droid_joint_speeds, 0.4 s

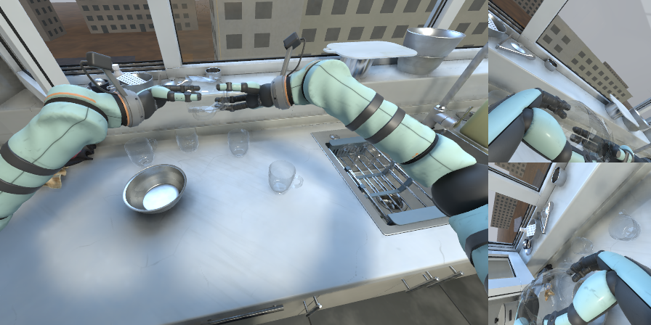R joints 83 43 -44 88 115 -53 126, 597 51 287, -15 98 11, 65 18 -74, 61, tips 13 3 105, 18 77 106, 4 76 105. L joints 59 58 -22 114 74 -51 132, 590 103 294, 20 -98 -6, -94 -21 25, 70, tips 13 1 105, 17 -85 105, 3 -79 106. Torso joints 175. Base. Head 0 32. Camera 197 1 474, 72 0 -70, 0 -100 0

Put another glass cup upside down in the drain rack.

[0.01, 0.01, 0.00, 0.00, 0.01, -0.01, 0.01, 0.46, 0.006, 0.062, -0.017, -0.002, -0.046, -0.009, -0.001, -0.027, -0.005, 0.01, 0.00, 0.00, 0.00, 0.01, -0.01, 0.01, 0.17, -0.007, 0.091, 0.007, 0.003, -0.066, -0.008, 0.000, -0.021, 0.000, 0.000, 0.000, 0.000, 0.000, 0.00, 0.00]
